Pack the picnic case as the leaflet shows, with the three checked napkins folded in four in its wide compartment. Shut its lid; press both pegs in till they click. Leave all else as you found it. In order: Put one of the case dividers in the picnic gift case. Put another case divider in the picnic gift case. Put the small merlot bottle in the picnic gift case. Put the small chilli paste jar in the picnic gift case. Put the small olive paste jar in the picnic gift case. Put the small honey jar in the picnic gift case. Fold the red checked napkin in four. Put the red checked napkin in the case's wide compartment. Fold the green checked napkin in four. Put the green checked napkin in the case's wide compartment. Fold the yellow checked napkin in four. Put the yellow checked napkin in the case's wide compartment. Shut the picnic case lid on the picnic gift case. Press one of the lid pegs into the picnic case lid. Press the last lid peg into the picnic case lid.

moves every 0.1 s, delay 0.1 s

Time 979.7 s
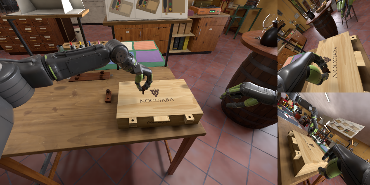C542 R590590341454582536436442550014t515526624i515567626m506543574r490540566l479539560e630568240 L505591360500600500418500443013t515468624i524440625m506440625r490457556l478458551e420542304 E494542

L529499485500502500500e521495504
L529499485500502499500e520494503
L530500484500502499500
L530500484500503500500
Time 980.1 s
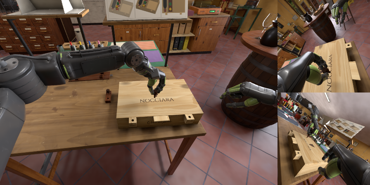C542 R590590341454582536436442550014t515526624i515567626m506543574r490540566l479539560e630568240 L519591354500600500416500446013t515468624i524440625m506440625r490457556l478458551e429540306 E494542

L529500485
L529500485500502500500
L529500484500502500500
L528500484501502499500e524508502
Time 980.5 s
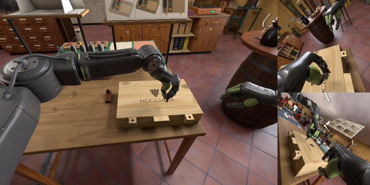C542 R590590341454582536436442550014t515526624i515567626m506543574r490540566l479539560e630568240 L532592348500600500414499449013t515468624i524440625m506440625r490457556l478458551e438540307 E494542

L529501483501502499500
L528504483500503500500
L527505484500503500500
L525511485500502500500
